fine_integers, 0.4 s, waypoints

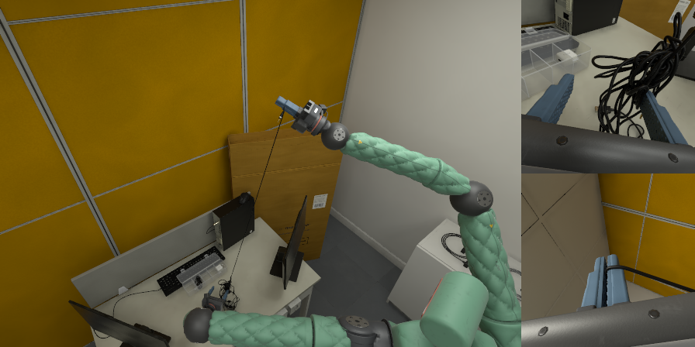R 477 581 1301, 16 88 44, 47 33 -82, 2. L 457 869 124, 95 -14 -29, -14 -99 2, 77. Camera -384 524 1702, 77 11 -63, 14 -99 1
47731,58096,130069,-11206,-1382,-5312,228,45729,86908,12382,24433,-1555,18069,7747

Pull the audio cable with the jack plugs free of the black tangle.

47608,57515,131579,-10995,-1420,-5449,0,45784,86975,12088,24696,-1673,17995,7665
